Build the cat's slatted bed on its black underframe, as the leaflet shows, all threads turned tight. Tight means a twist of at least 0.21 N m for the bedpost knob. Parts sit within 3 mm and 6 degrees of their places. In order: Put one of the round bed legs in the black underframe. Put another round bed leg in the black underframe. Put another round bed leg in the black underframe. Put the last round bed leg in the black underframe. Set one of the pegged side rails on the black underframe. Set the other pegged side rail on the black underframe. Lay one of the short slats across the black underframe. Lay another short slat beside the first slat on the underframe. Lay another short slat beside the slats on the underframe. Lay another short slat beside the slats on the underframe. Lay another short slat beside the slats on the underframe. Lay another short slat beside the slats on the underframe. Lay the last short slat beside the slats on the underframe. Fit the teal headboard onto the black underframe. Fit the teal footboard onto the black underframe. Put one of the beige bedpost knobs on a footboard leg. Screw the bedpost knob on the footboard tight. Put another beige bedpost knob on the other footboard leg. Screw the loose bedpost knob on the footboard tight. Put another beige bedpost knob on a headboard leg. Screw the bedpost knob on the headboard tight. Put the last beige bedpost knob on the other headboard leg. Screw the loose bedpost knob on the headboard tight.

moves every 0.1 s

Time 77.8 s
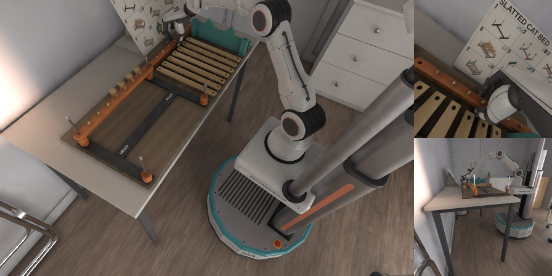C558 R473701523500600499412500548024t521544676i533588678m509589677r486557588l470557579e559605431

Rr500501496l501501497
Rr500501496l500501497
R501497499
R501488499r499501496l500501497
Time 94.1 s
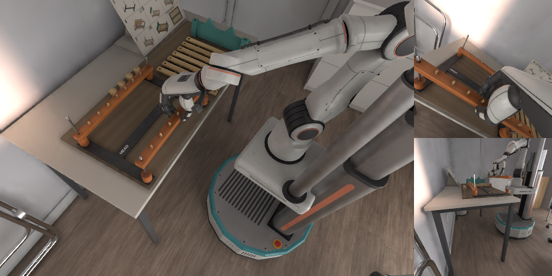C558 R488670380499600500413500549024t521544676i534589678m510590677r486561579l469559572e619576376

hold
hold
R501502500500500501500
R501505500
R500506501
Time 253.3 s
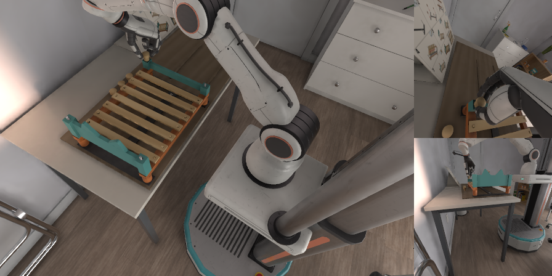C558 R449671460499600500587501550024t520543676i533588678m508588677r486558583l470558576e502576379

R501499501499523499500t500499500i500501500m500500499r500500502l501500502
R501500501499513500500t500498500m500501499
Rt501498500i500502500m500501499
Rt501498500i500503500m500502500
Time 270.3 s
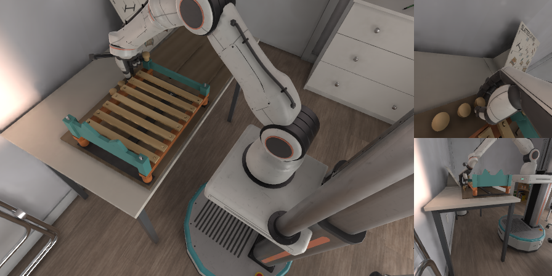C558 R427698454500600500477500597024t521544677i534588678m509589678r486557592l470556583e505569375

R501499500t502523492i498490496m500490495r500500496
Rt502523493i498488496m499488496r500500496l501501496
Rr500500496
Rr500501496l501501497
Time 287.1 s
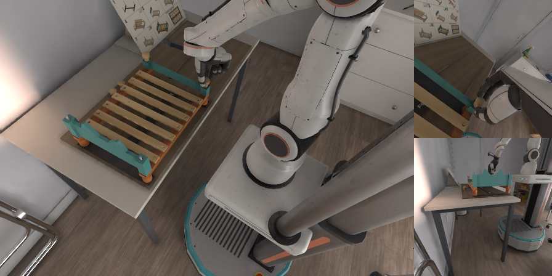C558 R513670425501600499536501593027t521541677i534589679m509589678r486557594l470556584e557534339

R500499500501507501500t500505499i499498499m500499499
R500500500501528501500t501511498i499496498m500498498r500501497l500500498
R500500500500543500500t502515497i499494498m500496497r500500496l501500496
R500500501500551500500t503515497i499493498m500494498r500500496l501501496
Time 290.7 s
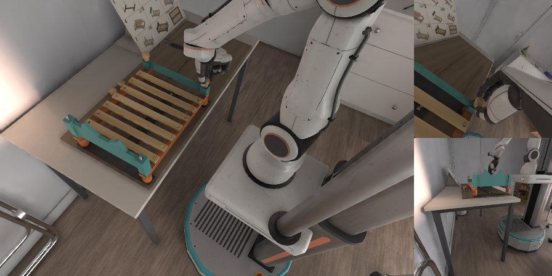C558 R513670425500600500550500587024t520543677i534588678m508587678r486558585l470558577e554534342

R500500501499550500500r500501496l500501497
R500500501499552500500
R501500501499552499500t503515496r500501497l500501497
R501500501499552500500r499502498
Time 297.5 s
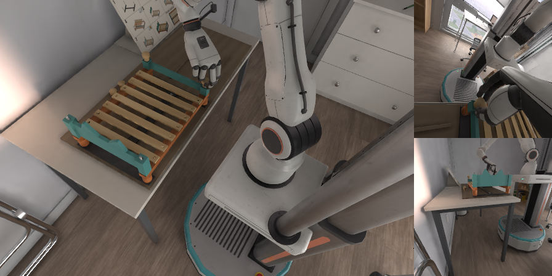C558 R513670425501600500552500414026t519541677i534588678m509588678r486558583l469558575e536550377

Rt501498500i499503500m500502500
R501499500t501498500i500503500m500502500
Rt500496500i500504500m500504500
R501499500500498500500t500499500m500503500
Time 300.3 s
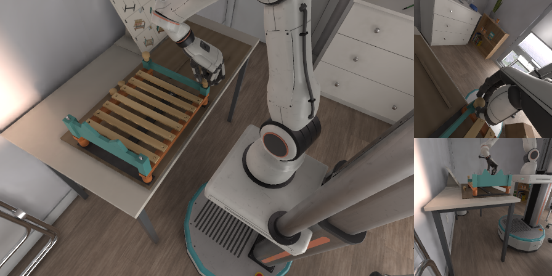C558 R513670425501600501598500481023t519543677i534587678m509587678r486558584l470558576e534544365

R502500501499553501500
R503500501499551501500t503512497i499494498m500496498r500501498
R503500501499542501500t501504499i500498499m500499499r500500501l500500501
R503500500500529501500t500499500i500501500m500501500r501499502l500499502
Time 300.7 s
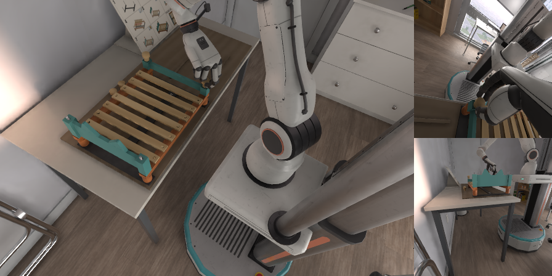C558 R513670425501600500561500421024t518542677i535587678m509587677r486559581l469559574e535549376

R502500500500505501500t501499500i500502500m500501500
R501500500500484501500t501499500i500503500m500502500r500500501
R501499500500465500500t501498500i500503500m500502500
R500499500500453500500t501496500i500506500m500505500r500500502l501500501
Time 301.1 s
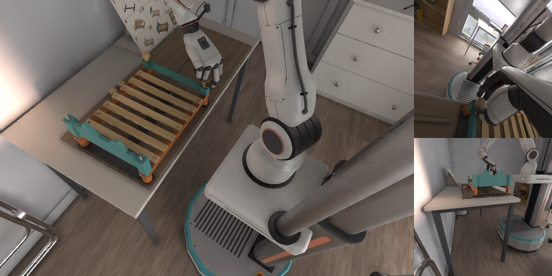C558 R513670426500600500574500433029t519540677i535590678m509590678r486558583l469558575e534548374

R500499499501449500500i499505500r500499506l500500502
R500499499501449499500t501499500l500500504
R500499499501448499500t501502500r499500506l501498507
R500499499501448500500t501502500r499501504l501497505
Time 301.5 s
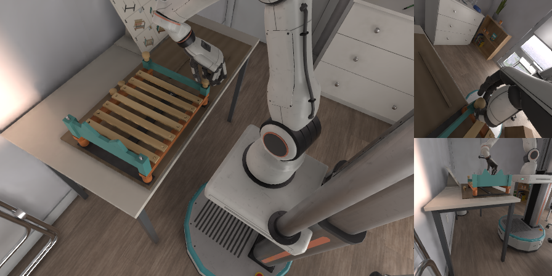C558 R513670426500600499600500505036t520537677i534594678m509594678r486557590l469557580e536542361

R500498499501449500500r500500503l501498504
R500498499501449500500t501504500i500497500m500498500r500500503
R500499499502448500500t501506500i500494500m500495500r500500502
R501499498502451500500l500500501
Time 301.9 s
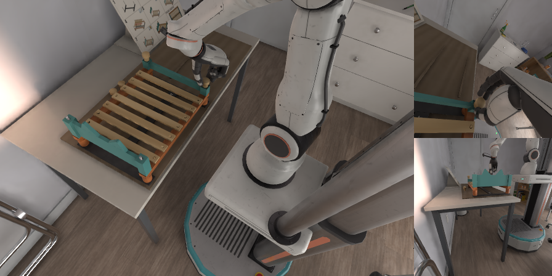C558 R513670426500600499568501573030t522541677i534592678m509592678r486557594l470555584e549535346

R501499498501459500500t500500499i500494500m500495500
R502499498501473501500t499499499i500494500m500495500
R501499499501496501500t500502499i500498499m500500499
R500500500501518501500t500508499i499497498m500499499r500500498l501500499
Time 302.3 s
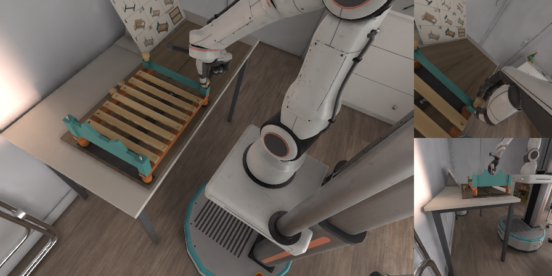C558 R513670425500600500535500594026t521541676i535589679m509588678r486557594l470555585e557534339

R500500501500536500500t501513498i498494498m500497498r500500496l501501496
R500500501499547500500t502515497i498493498m500494498r500500496
R500500501499552500500r500500496l501501496
R501500501499553500500t503515496i499493498r500500496l501501496
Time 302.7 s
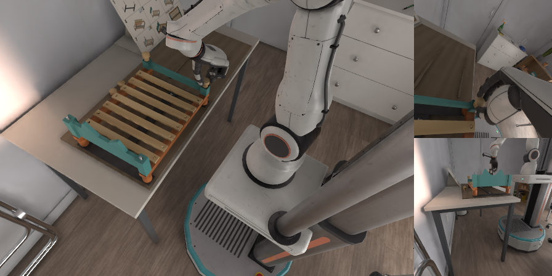C558 R513670425500600500583500556024t520543677i533588678m509588677r486557590l470556581e545537350

R501501501499553500500r500500496
R502500501499552500500r500501496l500501497
R502500501499553500500r500501496l500501497
R502501501499553500500
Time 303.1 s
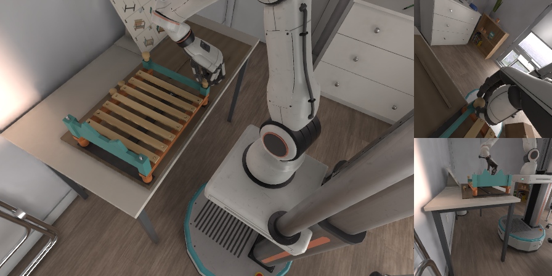C558 R513670425500600501598500481024t520543677i534587678m509588677r486558584l470558576e534544364

R502500500499553501500r500501496l500501497
R503500500499550501500t503511498i499495499m500496499r500501498
R503500500499542501500t501504499i500498499m500499499r500500501l500500501
R503500500499531501500t500499500i500501500m500501500
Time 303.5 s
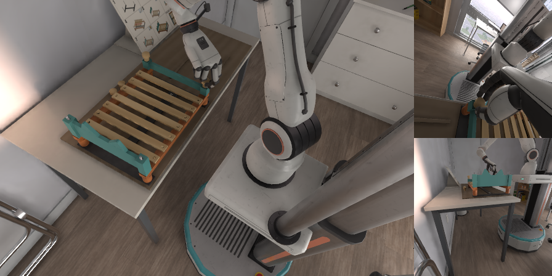C558 R513670425501600500562500421025t519542677i534587678m509588677r486558582l469559574e535549376

R502500500500517501500t501499500i500502500m500501500
Rt501499500i500503500m500502500
Rt501498500i500503500m500502500
Rt500497500i500504500m500504500
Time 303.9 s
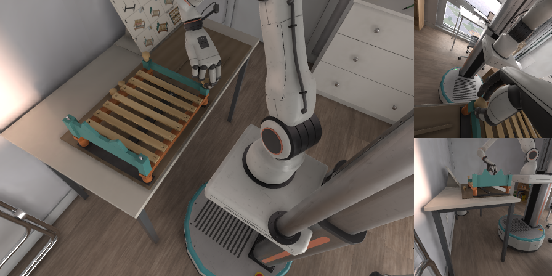C558 R513670425500600500550500413029t520540677i534590678m509590677r486558584l469558575e536549377

Rm500503500
R501499499500495500500t501499500i500503500r500499503l501498503
R501500499500487500500t501501500r500499506l501498504
R500500499500476500500t501501500r499499506l500499503
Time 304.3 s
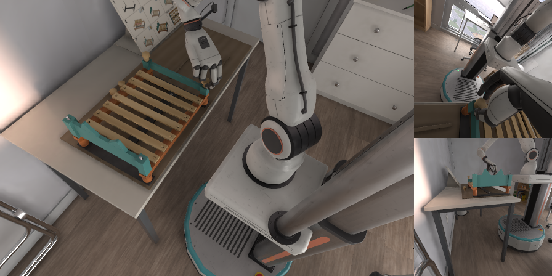C558 R513670425500600500557500418035t520538677i534594678m509593677r487557587l470557578e536549376

R500499500500465500500t501501500m500501501r499500506l500499502
R500499500501459500500t501506500i500495500m500496501r500500505l500499506
R500499499501457499500l501499505
R500499499501462499500t500502500i500495500m500494500
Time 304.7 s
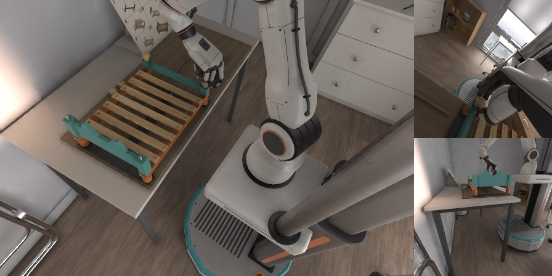C558 R513670426499600500593501462029t522541677i534590678m509590678r486557594l470555584e534546368

R500499499500470499500t500500499i500495500m500494499
R501499499500482499500i500495500m500499499
R500499499501491500500i500495500
R500499500501498500500t500508499i499498499m500497499
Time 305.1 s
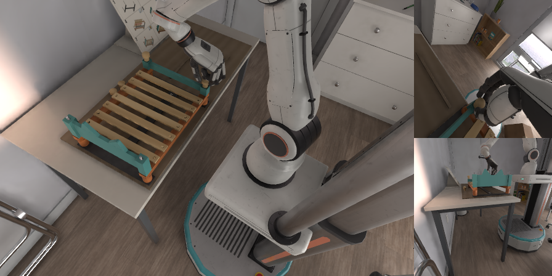C558 R513670426500600500600500493027t522540677i534586679m509589678r486557594l470555584e535543363

R500499500500502500500t501518496i498493497m499490497r500501496l500501497
R500499500500507500500t502524494i498490496m499488496r500500496l501500496
R501500499500515500500r500500496l501501496
R501499499500521500500i498489497m500488496r499500496l501501496
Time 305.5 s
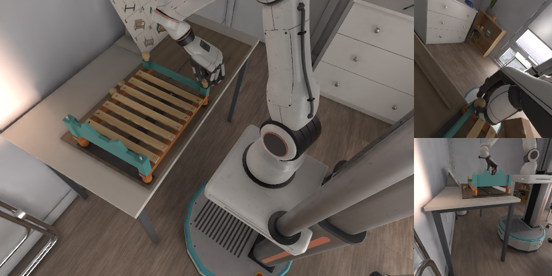C558 R513670426500600500598500482023t521543677i534586678m509587678r486557590l470556581e534544365

R501499499500525500500t502523493i498489496m500487495r499500496
R502500500500528500500t503526491i497487495m499486494r500501496l500501497
R502500500499529500500t503529490i497486495m499485493r500501496l500501497
R502499500499529501500t504531489i497486495m499484493r500501496l500501497
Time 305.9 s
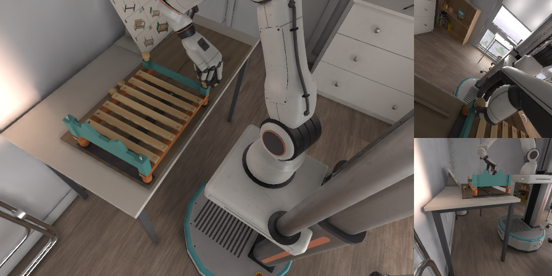C558 R513670426501600500583499444022t521543676i534585678m508587678r486558585l470558576e533548372

R501499499500528501500r500501496l500501497
R501499499500526500500l500501497
R501499499500524500500t504530490r499502498l500501498
R501499499500517501500
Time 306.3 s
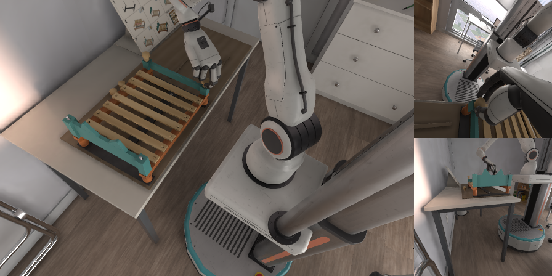C558 R513670426501600500555499417022t520543676i534585678m508587678r486559581l469559573e535550377

R502499499500508501500
Rt505530490r500502499
R501499499
hold
Rt503516496i499493498m500492497
Rt499500500i500499500m500499500r500499500
Rt500499500i500501500m500501500
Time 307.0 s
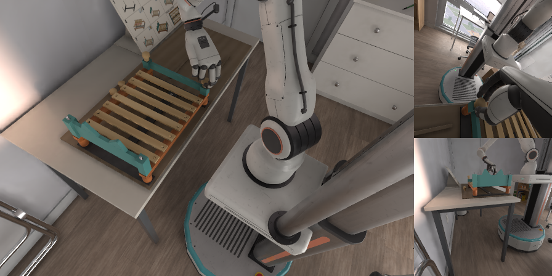C558 R513670425500600500549500413024t520542677i534586678m509588678r486561580l469559572e536550377

Rt500499500i500502500m500501500
Rt500499500i500502500m500502500
Rt500498500i500503500m500503500
Rt501494499i500508500m500508499r500500504l501498504
Rr500498505l500498504
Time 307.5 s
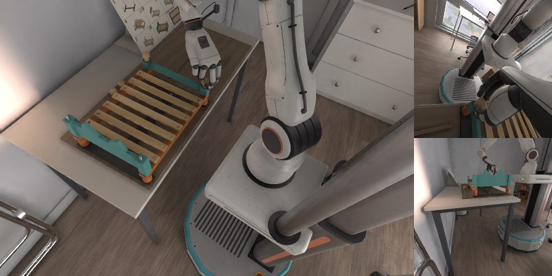C558 R513670425500600500549500413033t519538677i534591678m508592678r486560581l469559573e536550377

Rt502498500m500504500r500496506l501496505
Rr500498508l501498506
R500500499500495500500t501503500i500499500r500499508l501499508
R500500499500486500500t501510498i499495499m500496498r500501504l501501504
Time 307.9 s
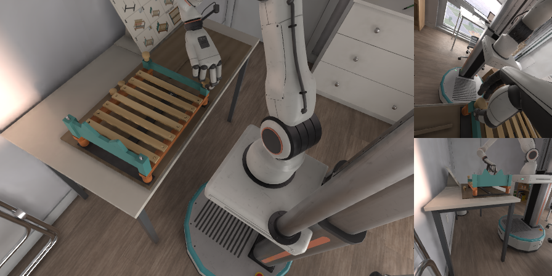C558 R513670425500600500552500414039t521536676i534595678m509597678r486557591l470555582e536550377

R500499499500475500500t500502500i500499500m500499500r500500503l500500503
R500499500501466500500t501508499i499497499m500496499r500501499l500500499
R500499499501460500500t501514497i499495499m500494498r500500496l501500496
R500499499501457500500t502524493i498489497m500488496l501501496
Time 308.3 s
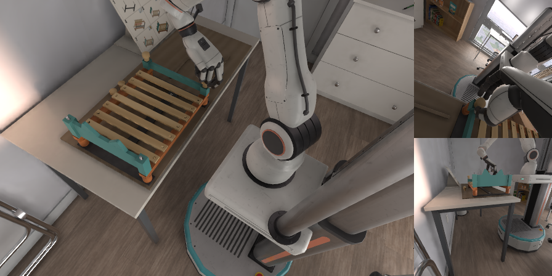C558 R513670426499600500585501448028t523543676i533591677m508592676r486558591l470555582e534547371

R500499498500462499500t501526491i499489497m500489496r500500496l501501496
R501498498500470499500t500526491i499490497m500489496r500500496l501501497
R502498498501481499500t498525492m500490497r500501496l501501497
Rr500501496l500501497
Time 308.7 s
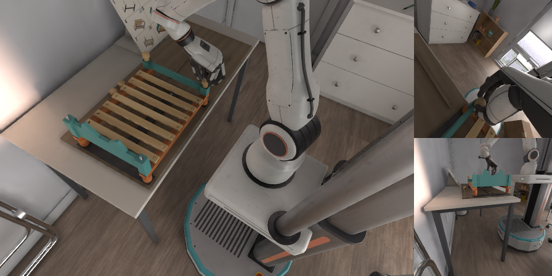C558 R513670426500600500600500491022t526545675i533588676m509589676r486557586l470557577e535543363

Rt497526491r499501496l500501497
R502499499500502500500r499501496l500501497
R502499499500507500500
R502499498500514500500t497525491r500502498l500501498
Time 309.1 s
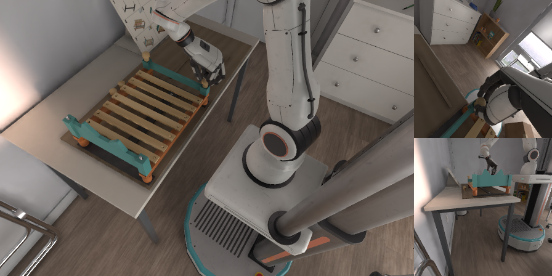C558 R513670426500600500599500488022t525545675i533587676m509589676r486559581l470558574e535543364

R503499498500521500500
R503499498500527500500
R502499498499529500500m500489495r499502499
R502499497499530500500
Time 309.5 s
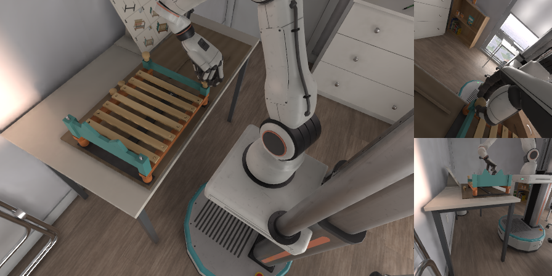C558 R513670426500600500589500455022t522545675i533586676m509590677r486560580l469559572e533547370

R502499497500530501500
R502499497500530501500
R501499496499528501500t504526491i499493498m499487495
R501499496499525501500
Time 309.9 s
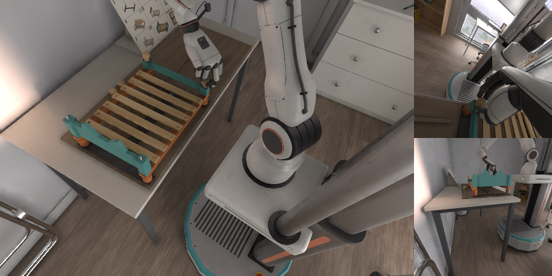C558 R513670426500600500563500422022t519545675i533586676m509590676r485561580l469559572e535549376

R500499496499518500500
R500499497500510500500
Rt507526491
hold
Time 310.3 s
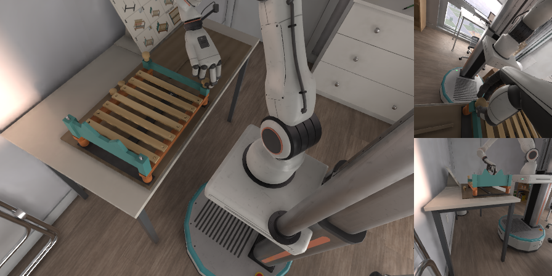C558 R513670426501600500550500414022t518545675i534586676m509591676r485561580l469559572e536550378

Rt509526491i498493498
Rt504513497i499497499m499493498
Rt499500500i500499500m500499500
Rt499499500i500501500m500501500
